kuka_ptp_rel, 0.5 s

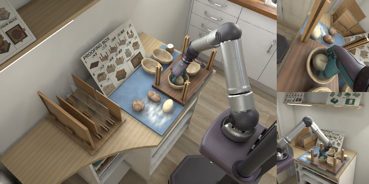R joints 34 52 1 90 -142 -56 43, 487 -168 70, 0 -7 -100, 23 97 -7, 38, tips 15 11 124, 15 83 126, 6 45 63, -10 43 56, -22 42 51. Torso joints 812. Base. Camera 37 675 1283, 39 -42 -82, -74 -67 -1

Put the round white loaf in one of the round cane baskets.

PTP_REL {A1 -0.05, A2 -0.34, A3 -0.09, A4 0.07, A5 -0.04, A6 -0.26, A7 0.16}
GRIP(49.5)
SET_thumb({thumb_x -0.5, thumb_y -17.4, thumb_z 0.4})
SET_index({index_x -0.5, index_y 17.8, index_z 0.3})
SET_middle({middle_x 0.0, middle_y -1.0, middle_z 5.1})
SET_ring({ring_x 0.2, ring_y -1.9, ring_z 4.1})
SET_little({little_x -0.4, little_y -1.0, little_z 0.9})
